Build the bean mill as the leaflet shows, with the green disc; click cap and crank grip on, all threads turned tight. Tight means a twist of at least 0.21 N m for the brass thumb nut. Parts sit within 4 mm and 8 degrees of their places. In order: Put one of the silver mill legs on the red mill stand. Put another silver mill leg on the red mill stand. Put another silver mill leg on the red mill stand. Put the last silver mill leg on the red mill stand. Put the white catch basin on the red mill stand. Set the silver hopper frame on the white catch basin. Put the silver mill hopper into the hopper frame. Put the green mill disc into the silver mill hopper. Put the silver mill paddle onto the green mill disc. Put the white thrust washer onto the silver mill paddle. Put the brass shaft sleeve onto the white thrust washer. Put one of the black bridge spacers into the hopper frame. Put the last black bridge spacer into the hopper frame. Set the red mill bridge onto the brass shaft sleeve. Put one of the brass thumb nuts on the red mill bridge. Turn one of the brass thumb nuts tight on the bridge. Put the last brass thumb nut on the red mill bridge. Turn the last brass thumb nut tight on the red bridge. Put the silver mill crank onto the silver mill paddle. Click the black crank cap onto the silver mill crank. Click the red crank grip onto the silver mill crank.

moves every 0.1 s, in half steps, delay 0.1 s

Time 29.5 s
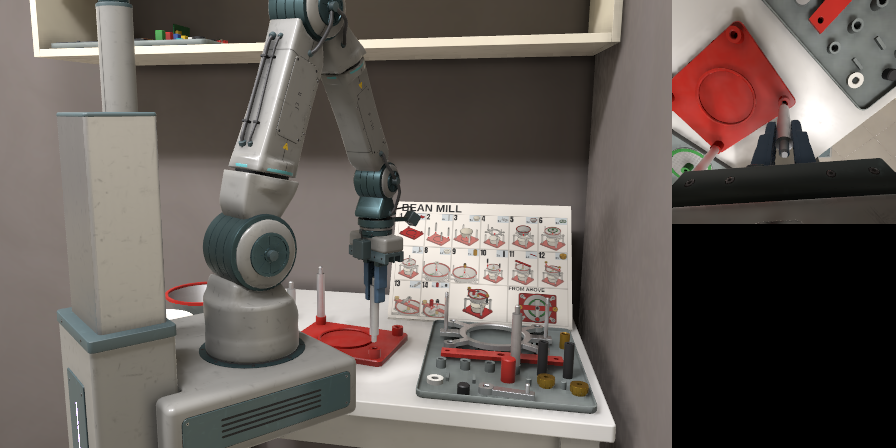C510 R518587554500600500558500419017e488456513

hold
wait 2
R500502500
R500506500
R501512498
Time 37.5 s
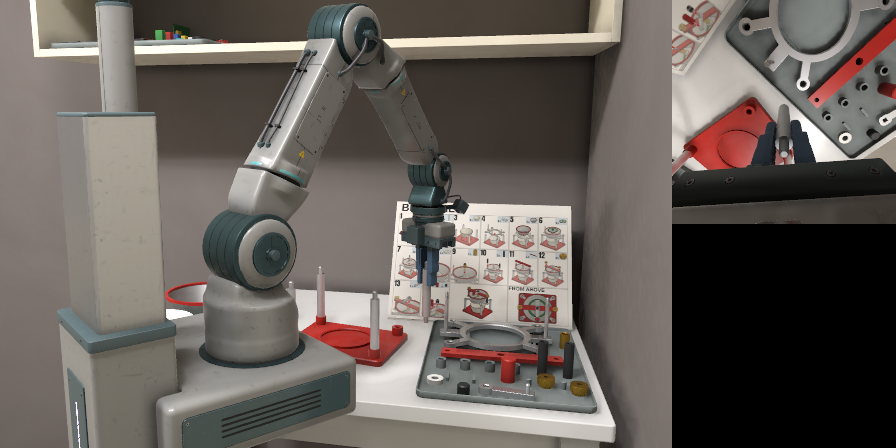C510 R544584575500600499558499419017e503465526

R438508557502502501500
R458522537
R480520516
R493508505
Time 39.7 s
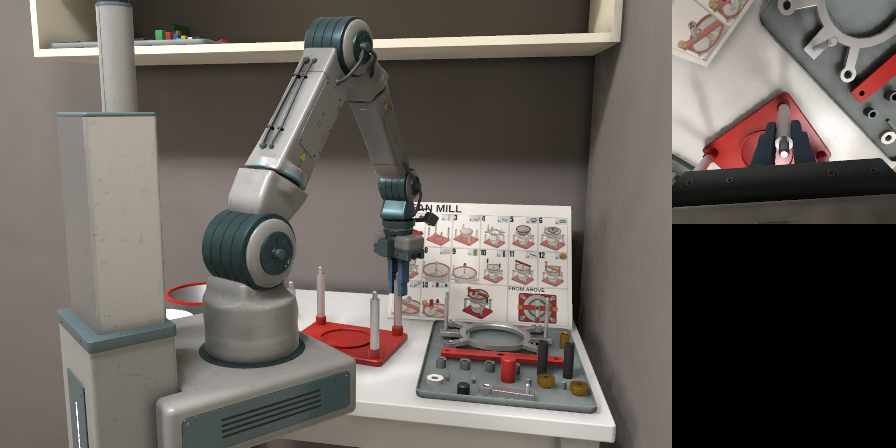C510 R533593586501600500558499418017e500469536

R500512500
R500508500
R500500500
hold
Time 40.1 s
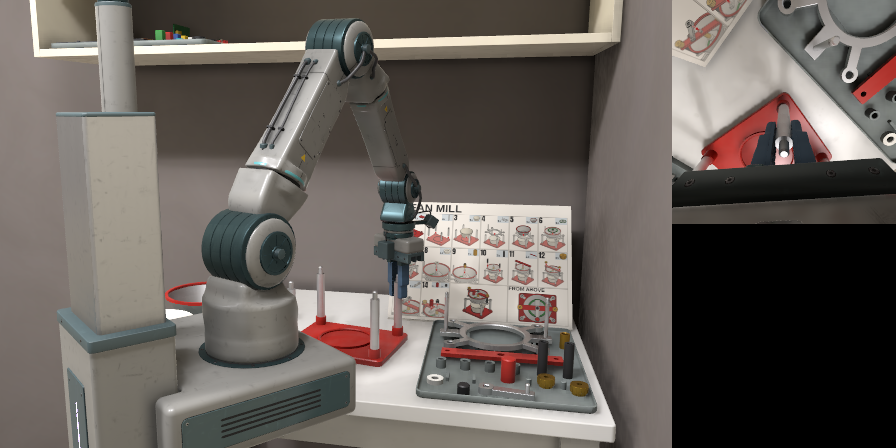C510 R533594586501600500558499418017e501470537

hold
hold
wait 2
R500500500500500500513
hold
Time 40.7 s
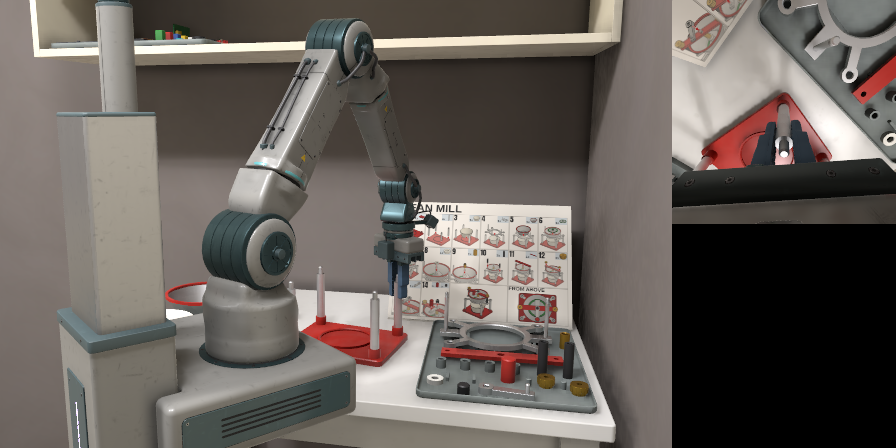C510 R533594586501600500558499418017e501470537

hold
hold
R500496500
R500478500
R500454500
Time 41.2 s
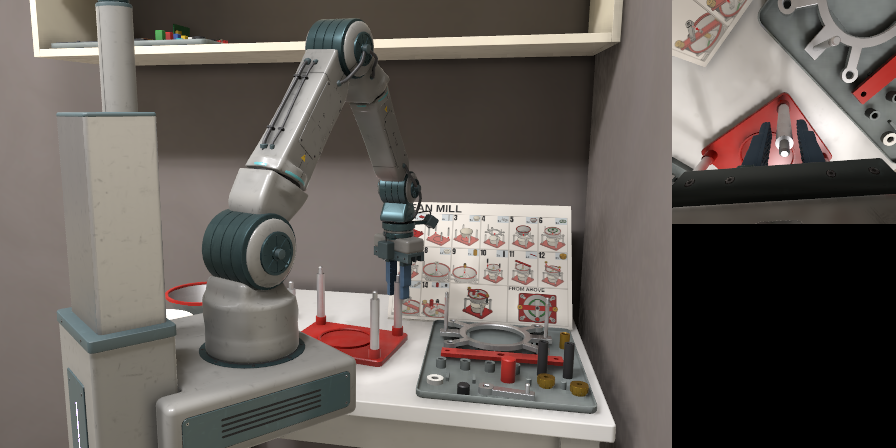C510 R533594586501600500558499418030e501470537

R496428498
R489414499500498500500
R457430495498494499500
R419458491497488496500
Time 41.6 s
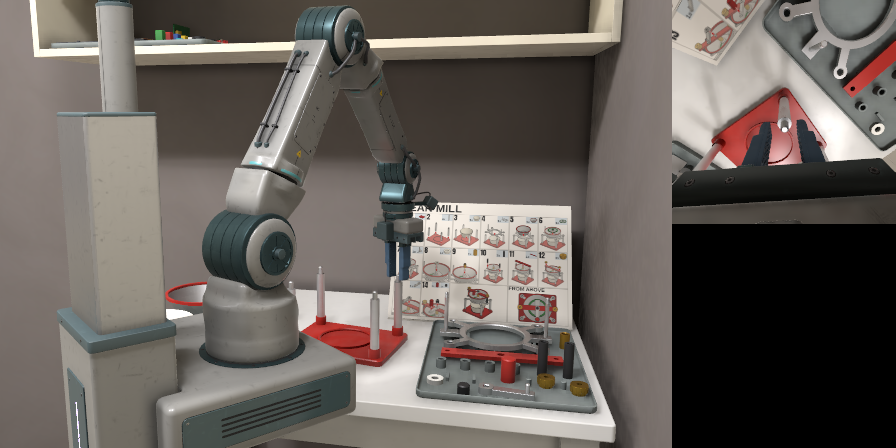C510 R532582586501600500558499419030e496464530

R390486489496484495500
R381496489495482493500
R382502487494482494500
R382502487494484494500
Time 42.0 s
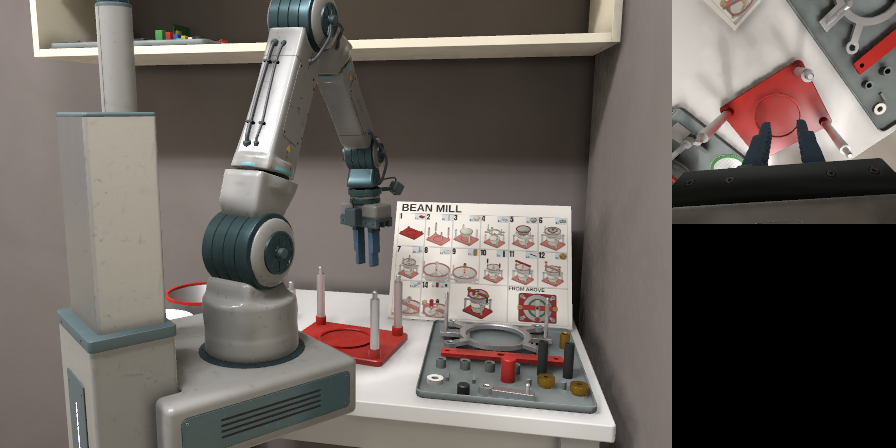C510 R513576584505600498566495425030e485459525

R384504488496484495500
R384506488497482494500
R384508488497482494500
R383510490494482494500
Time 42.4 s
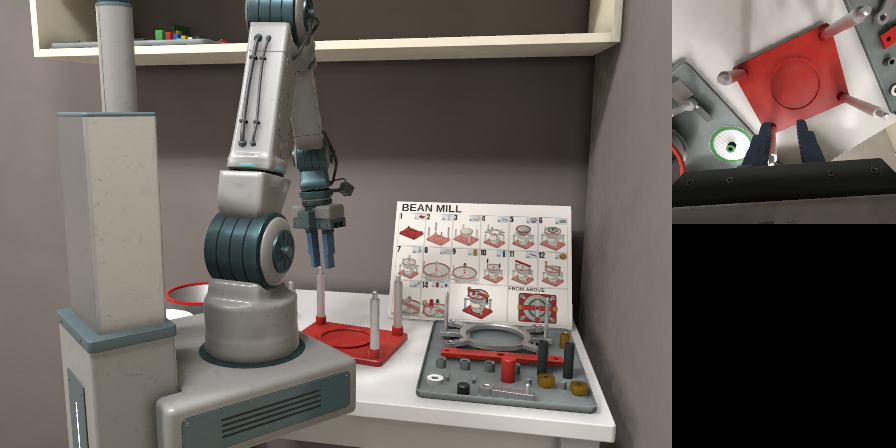C510 R490577582509599496574490433030e475457522

R385514491494484494500
R386516489496484495500
R384516488496484495500
R384514488497482494500
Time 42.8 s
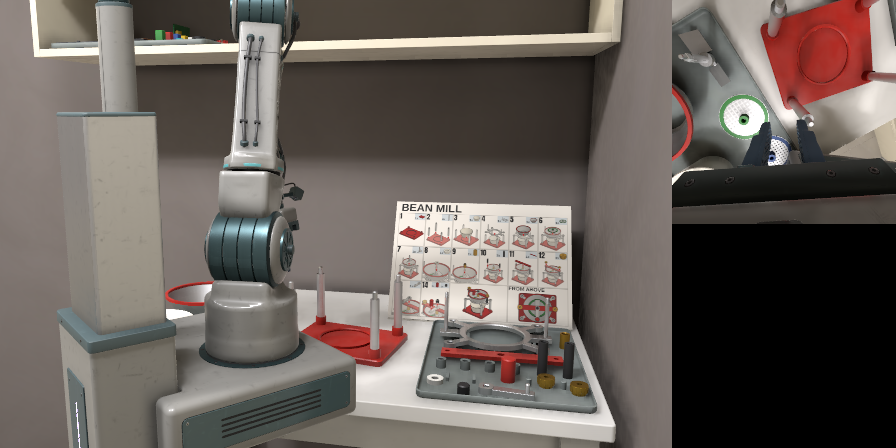C510 R467580580514599494580485443030e469457525

R383516490497482494500
R383516490496482495503
R385516491496482495500
R386516489496484495500
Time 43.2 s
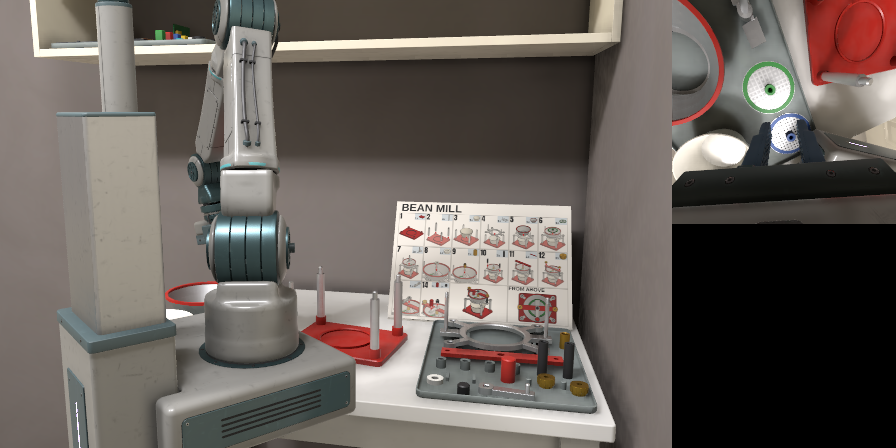C510 R443583578520598493586479453032e461460531

R384516488497484494500
R384516488495482493500
R383516490494482494500
R385516491496482495500
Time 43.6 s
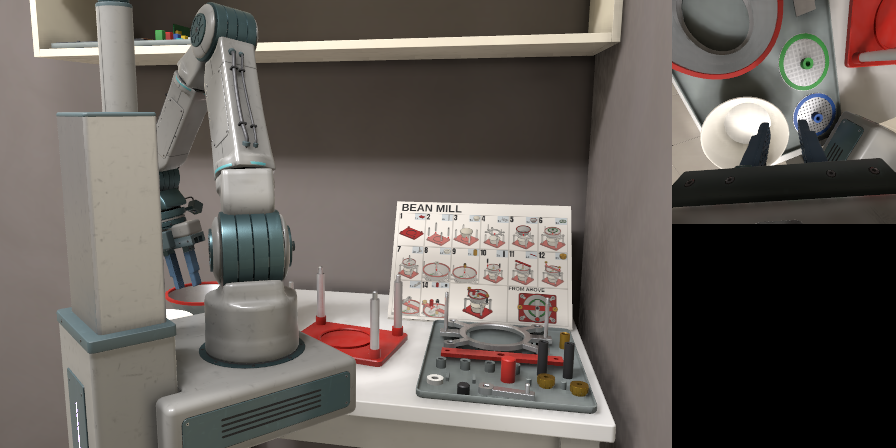C510 R420586576525597493590474464033e450465539

R385514491496484495500
R388516490496484495500
R412526492497486496500
R442534494499490497500
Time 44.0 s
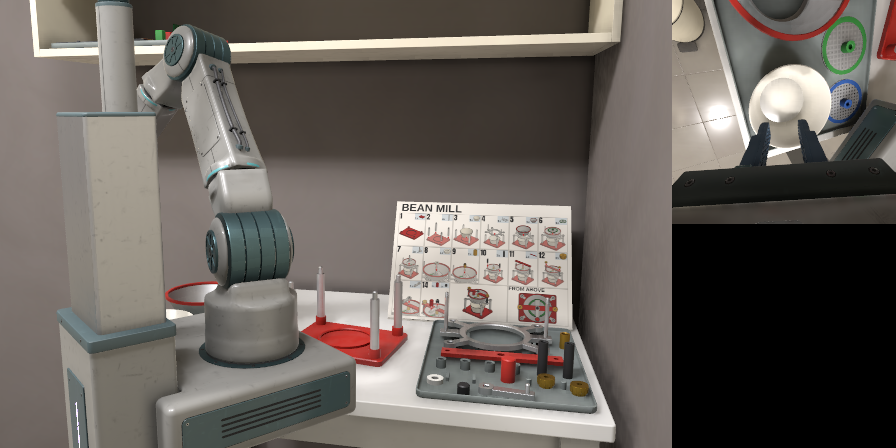C510 R397589575530595492592469476033e436474546

R472526497
hold
hold
hold
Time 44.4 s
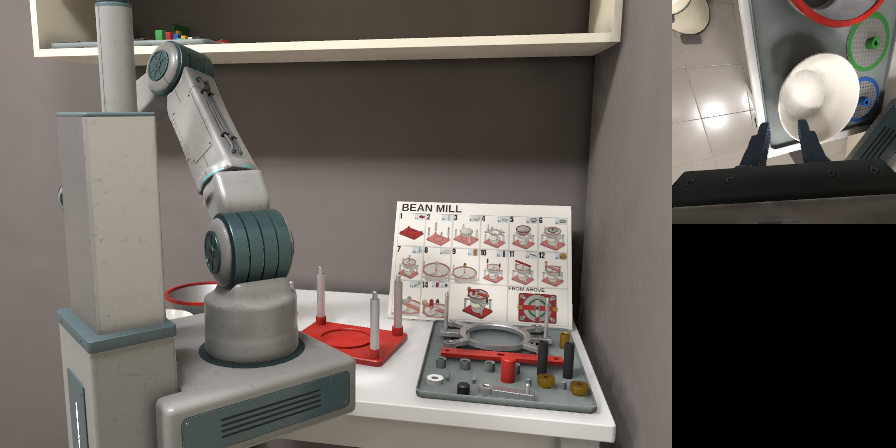C510 R389594574532595493593468480033e429479549

R500500500
R500502500
R502514505
R506532510
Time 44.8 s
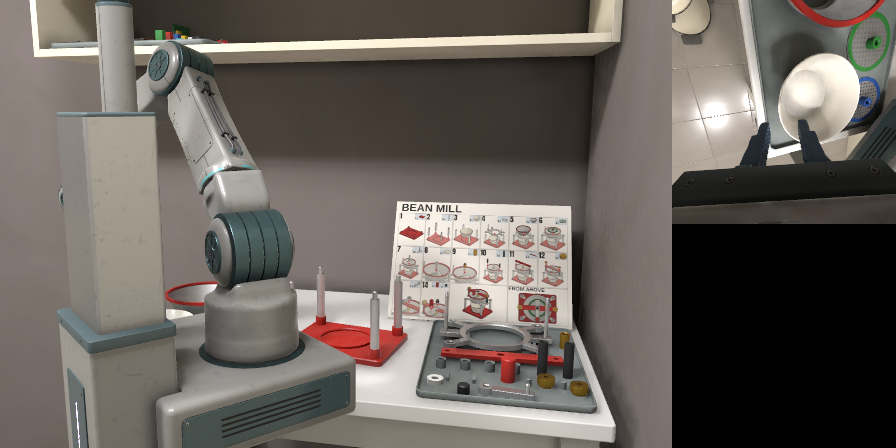C510 R389594574531595493593468480033e429479549

R511546513500502500500
R516552508
R514546503
R512538499
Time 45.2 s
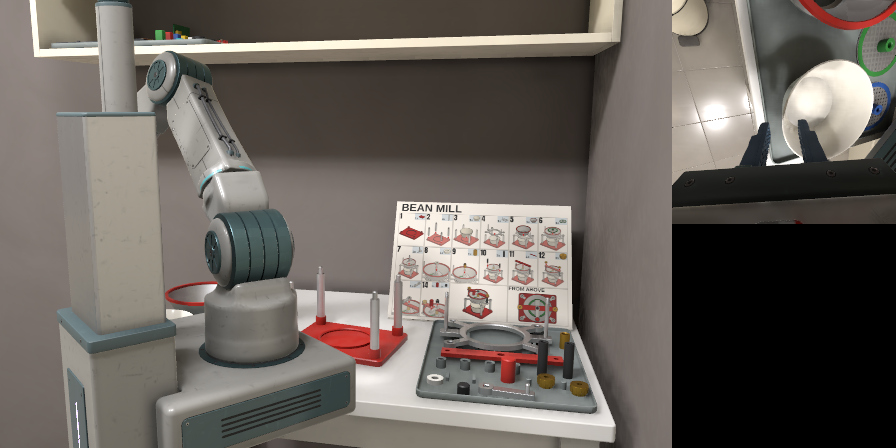C510 R391603576531595493592468479033e428483553

R507522499
hold
hold
hold
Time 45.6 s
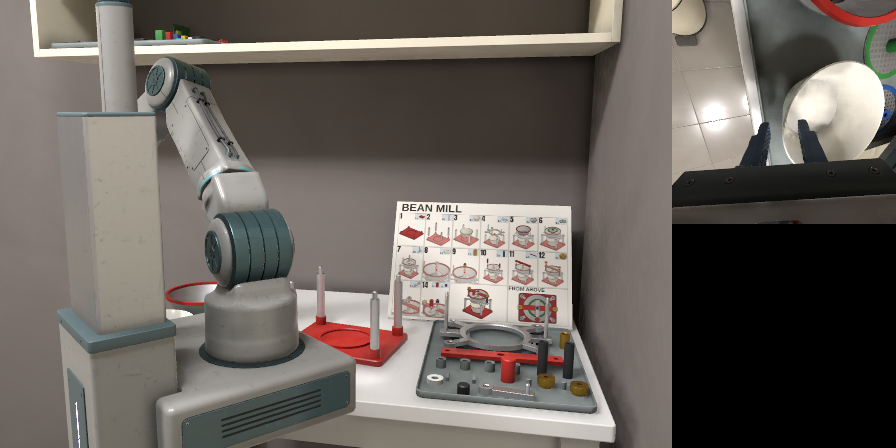C510 R393607576531595493593468479033e427485554

R500500500500500500467
hold
hold
hold
hold
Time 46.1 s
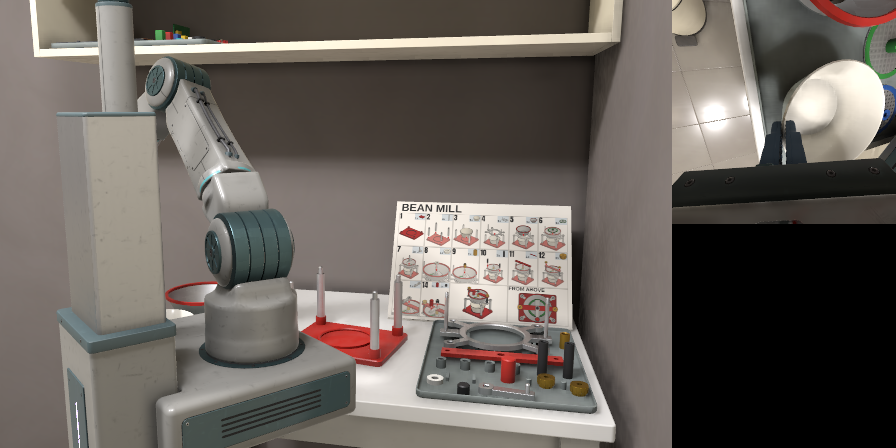C510 R393607576531595493592468479004e427485554

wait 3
R504474500
R517450502
R549430510
R580428515
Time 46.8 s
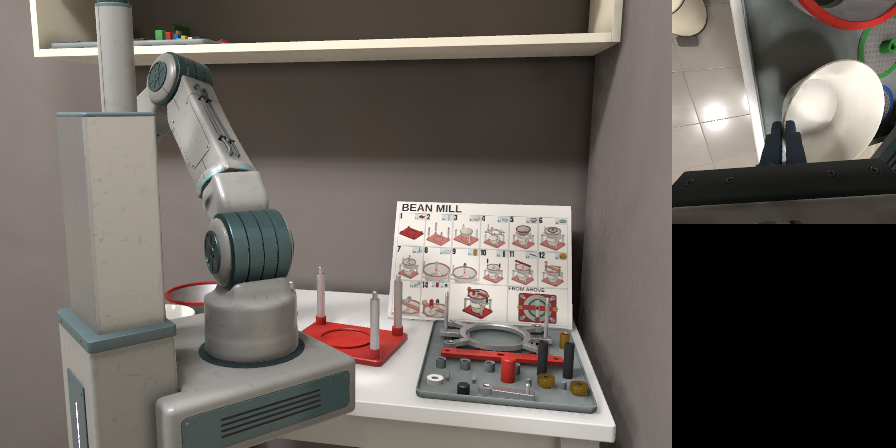C510 R394603576531595493593469479004e429482553

R599428519498502499500
R602428516
R604430512
R604430508
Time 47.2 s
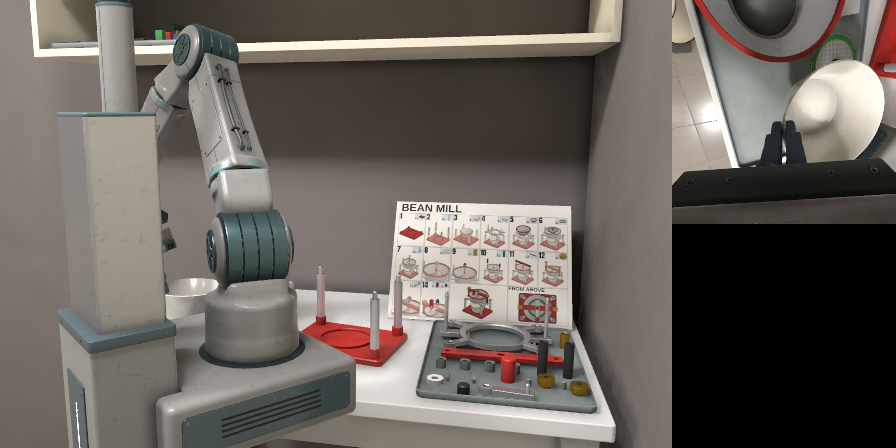C510 R411589579530595493593469479004e443471546

R606432500501502498500
R605432495
R605434490
R608438489499502497500
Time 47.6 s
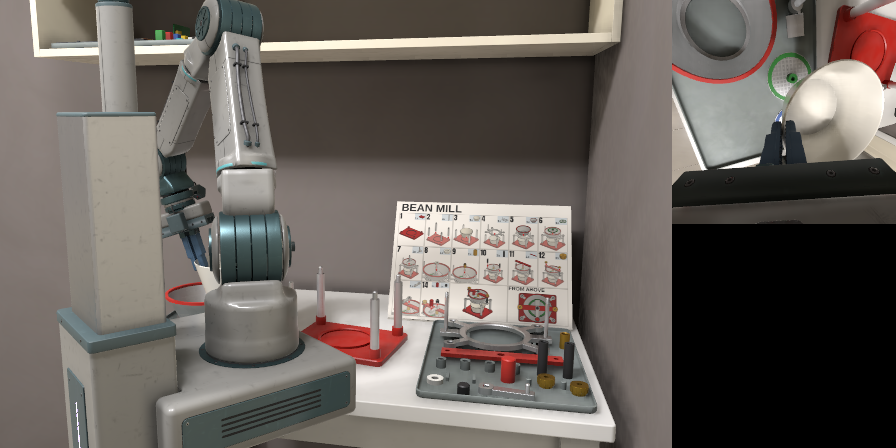C510 R432575580530595493593469478004e456461532

R613450492
R618464499
R621484508
R620504516
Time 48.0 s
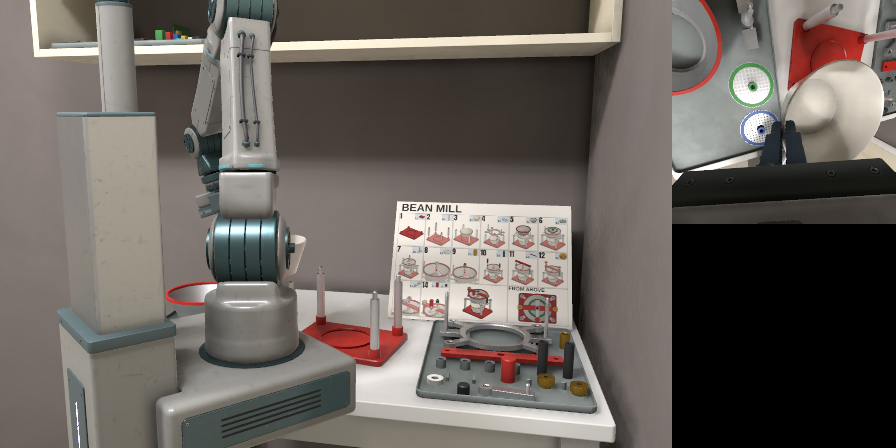C510 R454565578530595493592469477004e463455518

R616528521501502498500
R607550521
R586576516
R565598514
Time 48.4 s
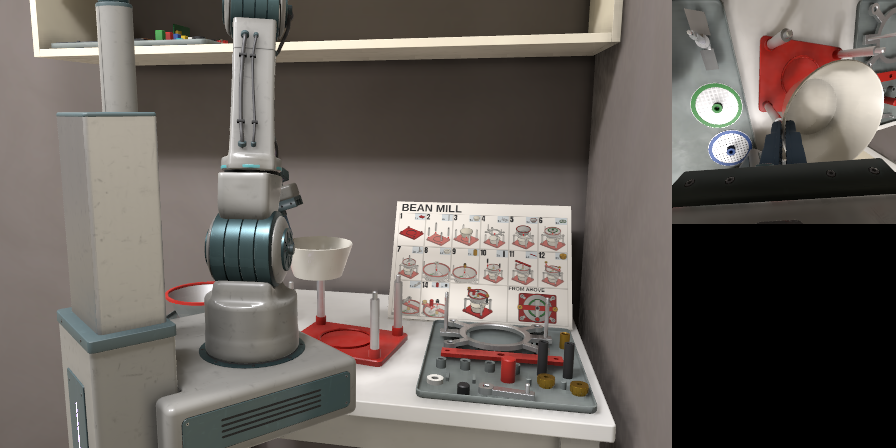C510 R478570581530595492592469477004e468456520

R544612510
R528614506
R517596502
R508570502
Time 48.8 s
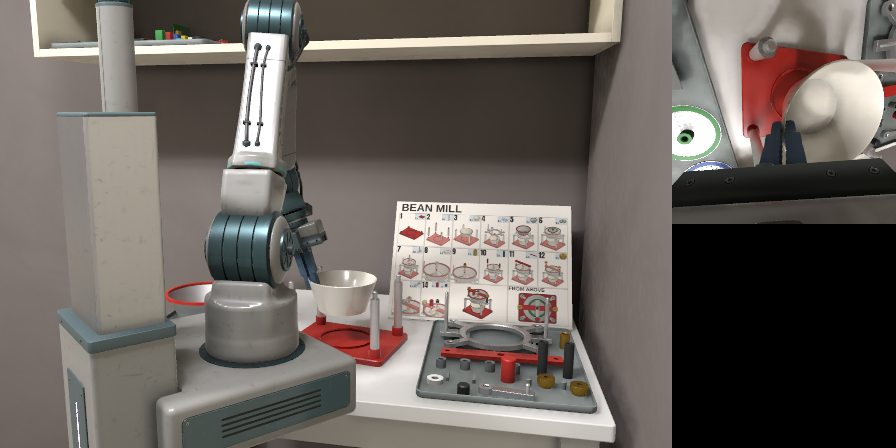C510 R488590583531595492592468477004e473463537

R502538501
hold
hold
hold
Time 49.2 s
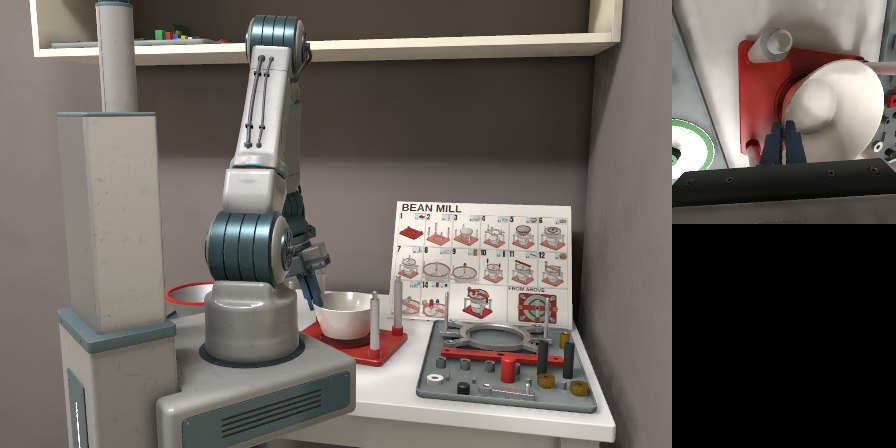C510 R490600584531595492592468477004e473467545

hold
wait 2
R500502500
R500506500
R500510500
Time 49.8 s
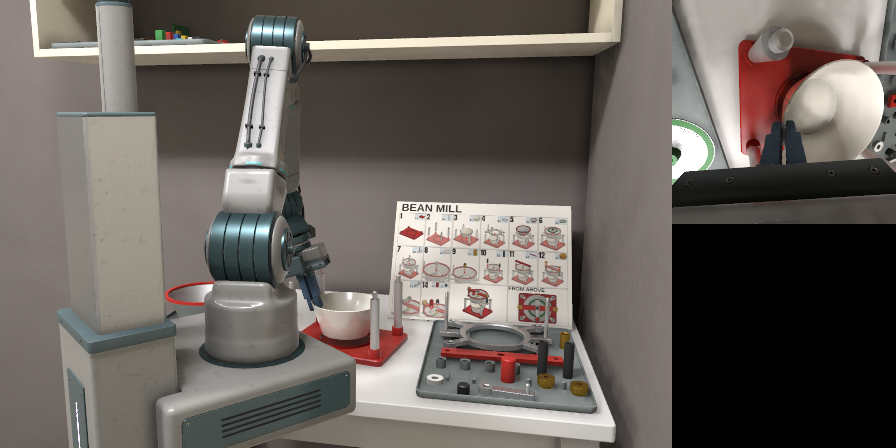C510 R489600584531595492592468477004e473467545

R500510500
R500510500
R500510500499500497500
R500512500
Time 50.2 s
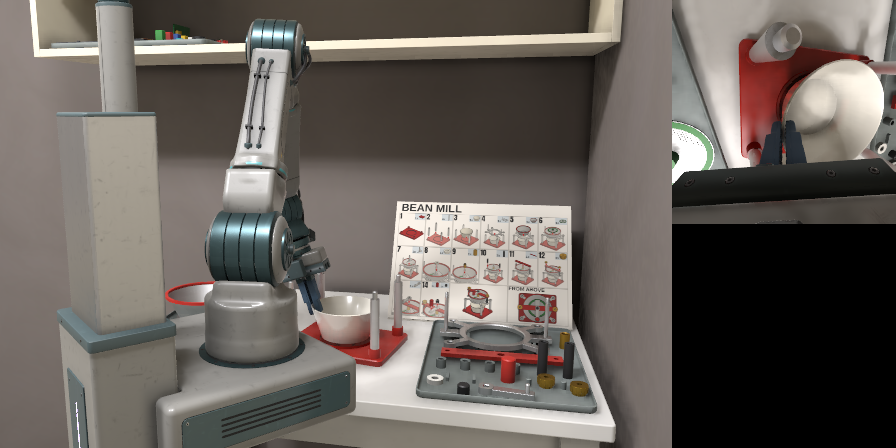C510 R489603584531595492592468477004e473468547

R500512500
R501510498
hold
R500498500
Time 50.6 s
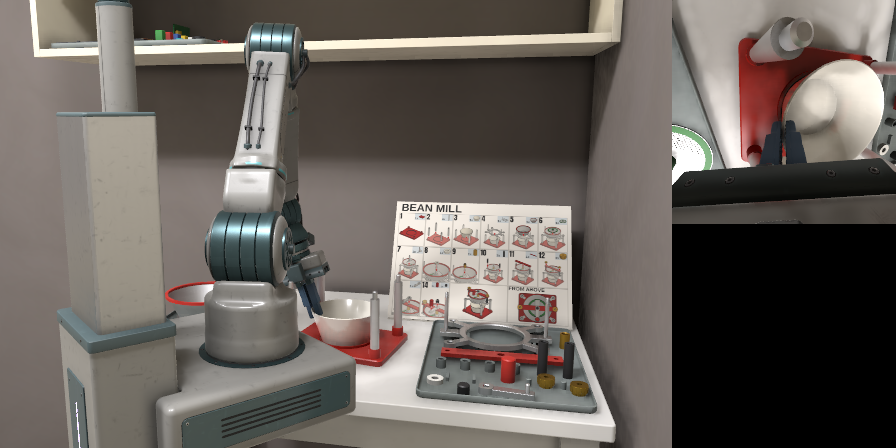C510 R489604584532594492592467477004e472470549

hold
hold
hold
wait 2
R501500498500500500517
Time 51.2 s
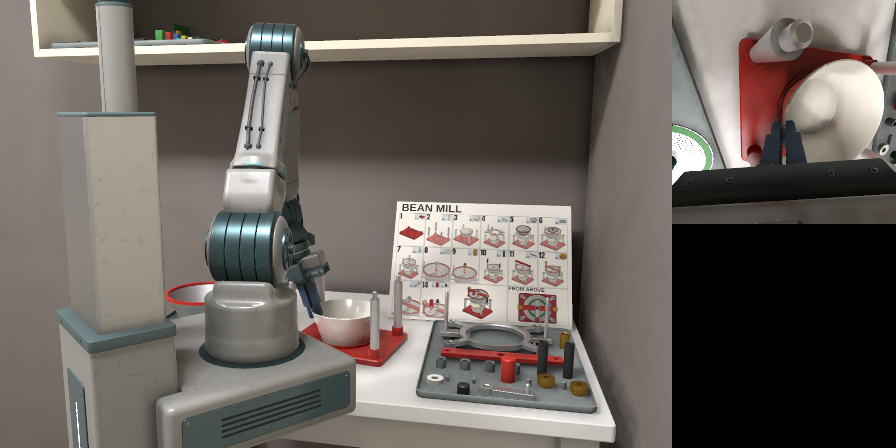C510 R489604584531595492592468477004e472470549

hold
hold
hold
R497488501
R489466503
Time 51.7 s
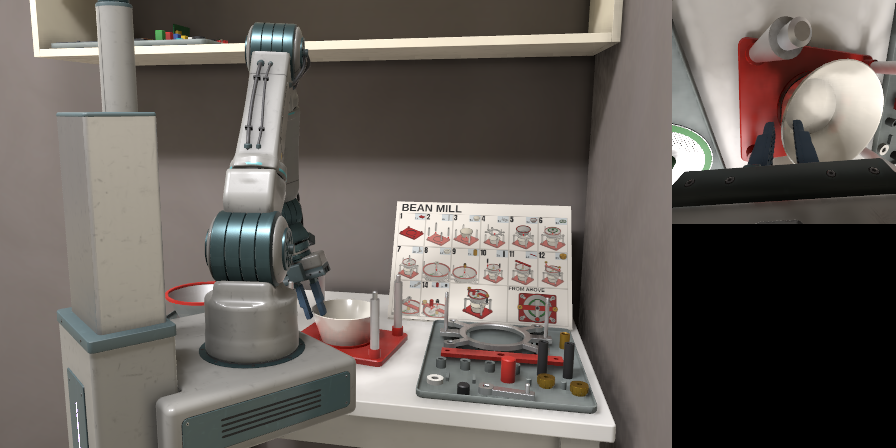C510 R489604584531595492592468477021e472470549

R501448498501504503500
R531440489503512504500
R570454479506522506503
R596476472507528508500
